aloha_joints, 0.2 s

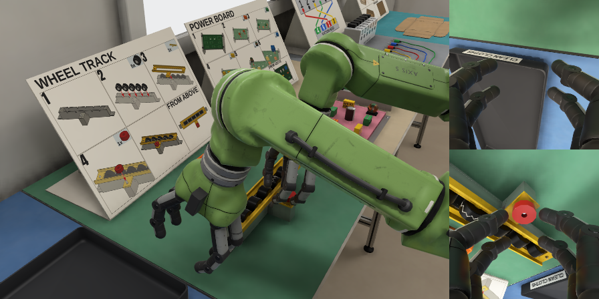R joints -19 -8 40 74 147 111 41, 511 -31 69, 22 14 -97, -54 84 0, 33, tips 18 -25 146, 18 25 147, -18 25 146, -18 -25 146. L joints -1 18 -1 97 143 114 131, 604 184 107, 36 -1 -93, -90 23 -36, 60, tips 18 38 147, 18 -38 147, -18 -38 147, -18 38 147. Torso joints 771. Base. Camera 407 569 528, 29 -80 -52, -94 -34 0
[-0.026, 0.319, -0.012, 1.691, 2.491, 1.985, 2.279, 0.47, 0.018, 0.038, 0.147, 0.018, -0.038, 0.147, -0.018, -0.038, 0.147, -0.018, 0.038, 0.147, -0.338, -0.147, 0.695, 1.296, 2.569, 1.936, 0.721, 0.26, 0.018, -0.025, 0.146, 0.018, 0.025, 0.147, -0.018, 0.025, 0.146, -0.018, -0.025, 0.146, 0.771, 0.000, 0.000, 0.000]

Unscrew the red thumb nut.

[-0.026, 0.319, -0.012, 1.691, 2.491, 1.984, 2.279, 0.47, 0.018, 0.038, 0.146, 0.018, -0.038, 0.147, -0.018, -0.038, 0.147, -0.018, 0.038, 0.147, -0.401, -0.122, 0.656, 1.317, 2.410, 1.962, 1.262, 0.27, 0.018, -0.024, 0.146, 0.018, 0.025, 0.146, -0.018, 0.024, 0.146, -0.018, -0.024, 0.146, 0.771, 0.000, 0.000, 0.000]
